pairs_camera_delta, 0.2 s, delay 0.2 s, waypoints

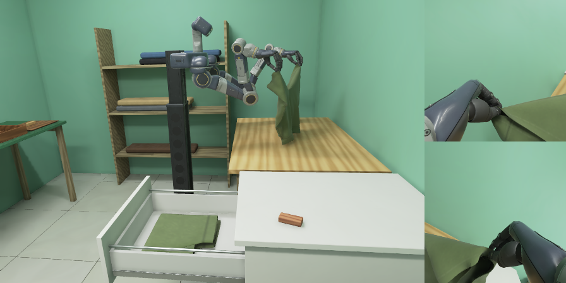R 344 -378 1480, 52 85 13, 82 -45 -35, 0, tips 15 38 125, 21 52 126, 3 51 126, -12 47 122, -28 49 109. L 574 -508 1879, 51 86 -7, -65 44 63, 0, tips 13 -43 125, 22 -51 126, 4 -53 126, -12 -47 122, -28 -49 109. Base. Camera 747, -4 -95 -30

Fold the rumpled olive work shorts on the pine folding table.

R: position x=-22 y=+27 z=+30 rotation rx=+0.0 ry=-5.8 rz=+3.9 thumb thumb_x=+5 thumb_y=+34 thumb_z=-17 index index_x=-1 index_y=-18 index_z=-8 middle middle_x=+2 middle_y=-11 middle_z=-6 ring ring_x=+0 ring_y=+0 ring_z=+0 little little_x=+0 little_y=+0 little_z=+0 | L: position x=-22 y=+26 z=+33 rotation rx=+1.6 ry=-0.7 rz=+2.0 thumb thumb_x=+6 thumb_y=-33 thumb_z=-16 index index_x=-3 index_y=+19 index_z=-9 middle middle_x=+1 middle_y=+11 middle_z=-6 ring ring_x=+0 ring_y=+0 ring_z=+0 little little_x=+0 little_y=+0 little_z=+0 | base forward=+0 left=+0 turn_left=+0.0
